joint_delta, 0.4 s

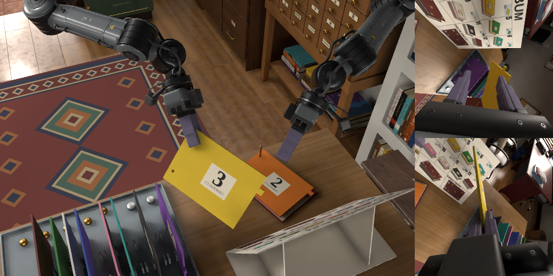R joints 58 41 -72 109 -39 -49 46, 588 -81 335, 71 27 -65, 70 -37 61, 9. L joints 43 44 -52 98 -40 -22 -10, 612 129 302, 58 -51 -64, 62 -23 75, 50. Torso joints 640. Base. Camera 1271 -58 1081, -68 1 -73, 3 100 -2

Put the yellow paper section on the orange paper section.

R517470473490502483431491 L584417497419384472584500 B500500500
